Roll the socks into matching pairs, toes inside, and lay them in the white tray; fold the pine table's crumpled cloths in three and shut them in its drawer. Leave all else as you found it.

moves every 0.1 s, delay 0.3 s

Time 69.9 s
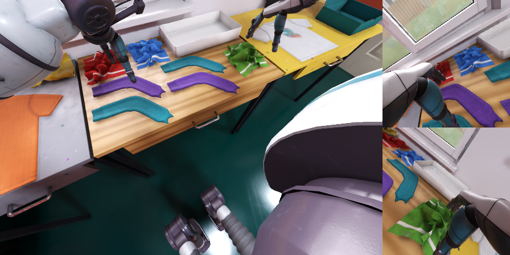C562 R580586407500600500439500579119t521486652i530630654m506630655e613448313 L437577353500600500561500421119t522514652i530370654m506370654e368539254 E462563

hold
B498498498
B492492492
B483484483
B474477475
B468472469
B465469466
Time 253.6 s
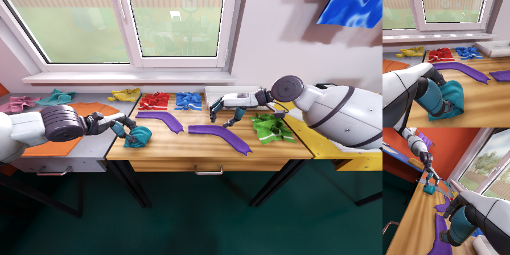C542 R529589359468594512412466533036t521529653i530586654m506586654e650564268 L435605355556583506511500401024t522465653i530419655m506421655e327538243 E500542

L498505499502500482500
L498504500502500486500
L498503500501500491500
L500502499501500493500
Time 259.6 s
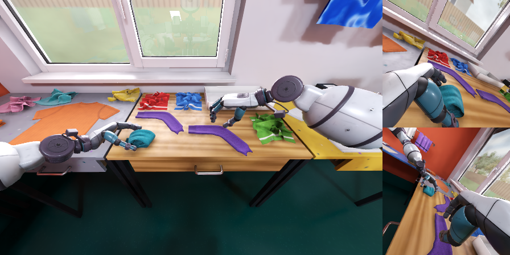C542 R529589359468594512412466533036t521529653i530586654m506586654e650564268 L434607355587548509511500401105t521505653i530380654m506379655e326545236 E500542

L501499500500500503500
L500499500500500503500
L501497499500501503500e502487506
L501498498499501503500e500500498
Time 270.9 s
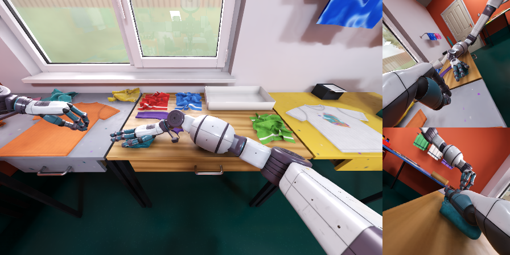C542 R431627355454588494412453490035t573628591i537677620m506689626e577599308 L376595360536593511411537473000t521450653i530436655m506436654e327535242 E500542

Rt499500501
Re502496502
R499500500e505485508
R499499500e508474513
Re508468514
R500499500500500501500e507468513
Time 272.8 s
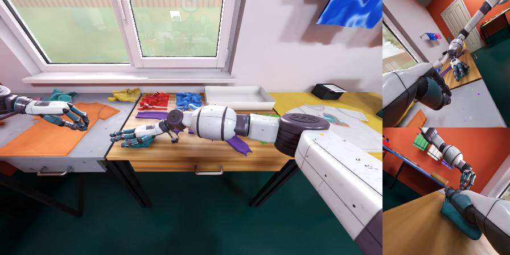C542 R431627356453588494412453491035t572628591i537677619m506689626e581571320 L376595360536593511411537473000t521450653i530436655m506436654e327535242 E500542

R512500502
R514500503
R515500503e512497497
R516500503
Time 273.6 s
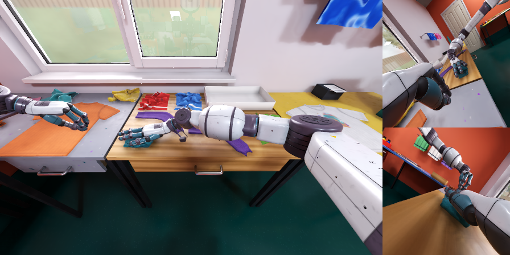C542 R441627357453588494412453491035t572628591i537677619m506689626e589571317 L376595360536593511411537473000t521450653i530436655m506436654e327535242 E500542

R517500502
R516500502500501499500e513496496
R516500502e513495496
R516500502500502500500e514496495
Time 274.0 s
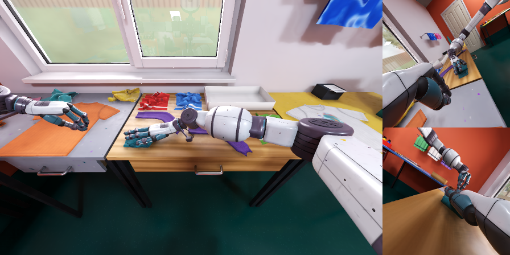C542 R448627358453588495412453492035t572628591i537677619m506689626e595572315 L376595360536593511411537473000t521450653i530436655m506436654e327535242 E500542

R516501502500502500500
R517500502500502500500
R517500502500502500500
R517501501500503500500
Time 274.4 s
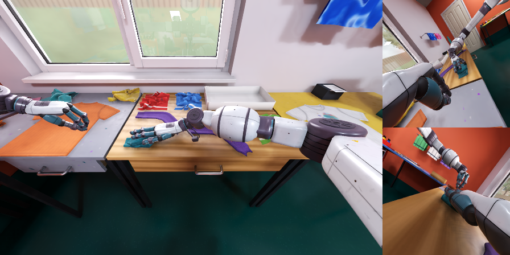C542 R455627359453588497412453494035t572628591i537677619m506689626e600570313 L376595360536593511411537473000t521450653i530436655m506436654e327535242 E500542

R516500501500504500500
R515500501500504500500e513495494
R513500501500503500500e511495495
R510500501500502500500e508497496
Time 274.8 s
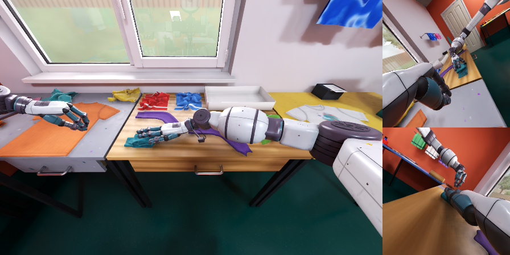C542 R462627360453588499412453498035t572628591i537677619m506689626e607570309 L376595360536593511411537473000t521450653i530436655m506436654e327535242 E500542

R508501501e506498497
R504500501500501500500e503499499
R501500500
hold
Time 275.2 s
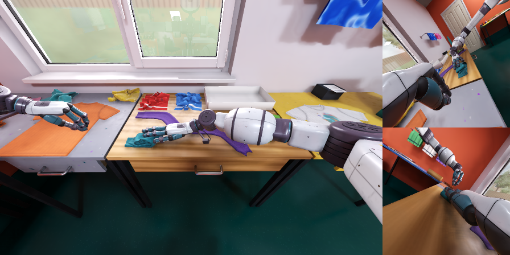C542 R467627360453588500412453501035t572628591i537677619m506689626e611569307 L376595360536593511411537473000t521450653i530436655m506436654e327535242 E500542

hold
hold
hold
hold
R502494500 L503499500i500502499
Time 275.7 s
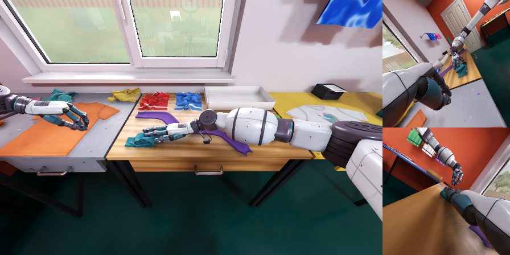C542 R467627360453588501412453501035t572628591i537677619m506689626e611568307 L376595360536593511411537473000t521450653i530436655m506436654e327535242 E500542

R504487500 L506499500500502501500t500506501i500493501m499491502
R508483500 L511498500500503502500t500525502i500472503m499475503
R511484500 L516498501499504502500t501533502i501463501m500464501
R514487500e511491495 L521498501499504502500t500535499i500472499m501466499
R517492500e512493493 L524498501499505503500i500480497
R521495500e514497491 L526498500499505503500t500511498i499490498
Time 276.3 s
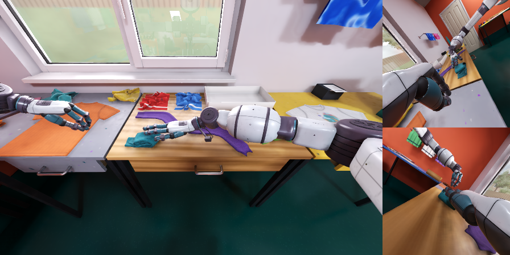C542 R469622360453588501412453501035t572628591i537677619m506689626e614565306 L379595360534593510410536475025t521465655i530419657m505420656e328534244 E500542

R522496500e515499490 L529498500499505503500m500497499
R524496500e516499489 L531498500499505503500e504494513
R525496500e516498488 L531497500500505503500e505492514
R528497500e517499486 L533498500500505503500e505493514
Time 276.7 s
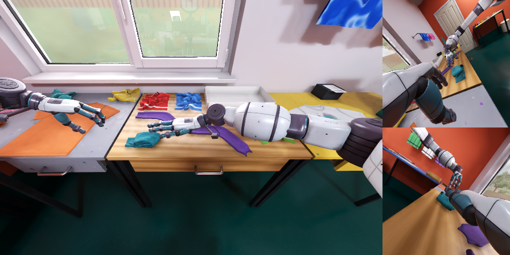C542 R477619360453588501412453501035t572628591i537677619m506689626e620563303 L389594360531595506407532481079t521492653i530393655m506393655e329533248 E500542

R530497500e518499485 L535498500499505503500e506494516
R532498500e518500484 L537499500499505503500e507494518
R534499500e519499483 L539498500500505503500e508493519
R536499500e519499482 L541498499500506503500e509493520
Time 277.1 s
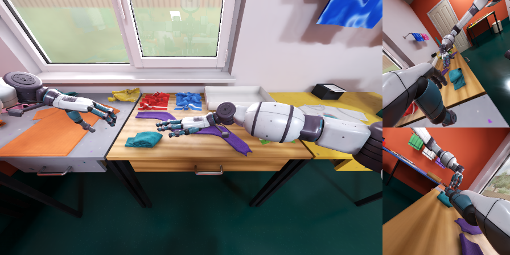C542 R488617360453588501412453501035t572628591i537677619m506689626e627563297 L402593360527596504404527488080t521492653i530392654m506392654e331530254 E500542

R537500500e519499481 L542498499500505504500e510492522
R536500500e517498482 L541499499500505504500e511492522
R534499500 L538499499500504503500e511492521
R528500500 L530500500500503502500e510494518
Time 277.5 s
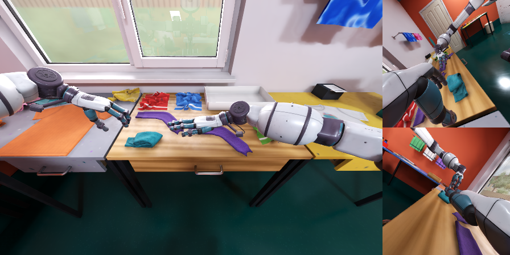C542 R502616360453588501412453501035t572628591i537677619m506689626e636562289 L419593359522598501403522495080t521492653i530392654m506392654e335527262 E500542

R520501500 L522500500500503501500e507496513
R510501500 L511500500
hold
hold
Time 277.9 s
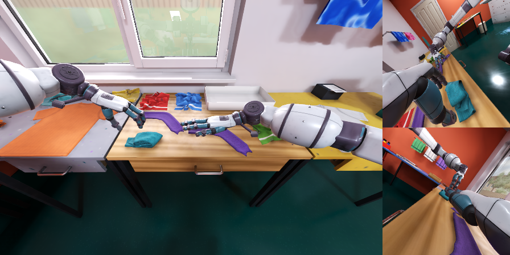C542 R515617360453588501412453501035t572628591i537677619m506689626e641562282 L433593359517599500401517501080t521492653i530392654m506392654e339524270 E500542

hold
hold
L503502498500499501500t500495500i500504500m500503500
L505505496500498503500t500491500i500507500m500507500
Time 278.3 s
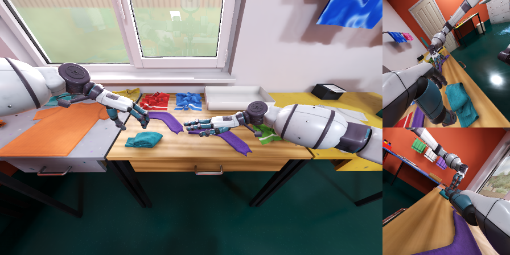C542 R517617360453588500412453501035t572628591i537677619m506689626e641562282 L435593358517598500402517502080t521492653i530392654m506392654e340524271 E500542

L507508494500497504500t500489500i500510500m500510500
L508510493500496504500t500495500i500505500m500505500
L508513493500496504500t500497500i500505500m500505500
L507515494500497504500t500501500i500501500m499500500
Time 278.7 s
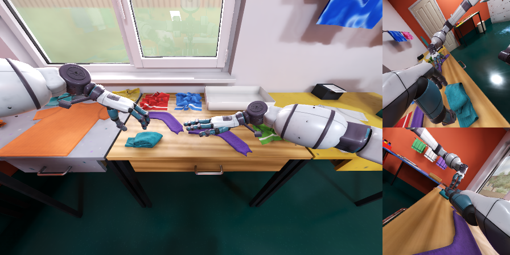C542 R517617360453588500412453501035t572628591i537677619m506689626e641562282 L436594357515599500401515500069t522486653i530397654m506397654e340524270 E500542

L505516495500498504500t500496500i500503500m500502500e503497504
L503518497500498503500t500499500m500502500e502498503
L502517498500499502500t500498500m500501500e501500502
L501517498500499502500t500494500i500505500m500503500
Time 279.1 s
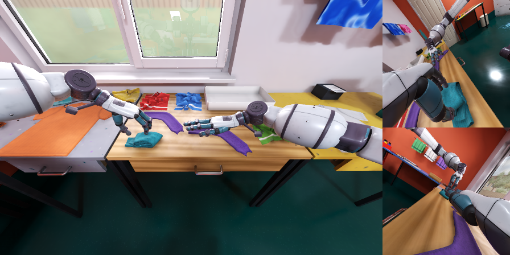C542 R517617360453588500412453501035t572628591i537677619m506689626e641562282 L439600355509600501401509495060t522483653i530402654m506402654e340523271 E500542

L500512500t500499500i501500500m500501500
L500509500t500501500i500499500
L500505499i500497500m500499500
hold
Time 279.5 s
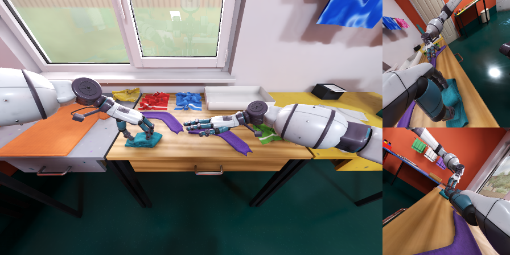C542 R517616359453588500412453501035t572628591i537677619m506689626e641561282 L439607354505600501400505493053t522478653i530406655m506404654e341523272 E500542

L500502500i500498500
R500500500
hold
L500501500
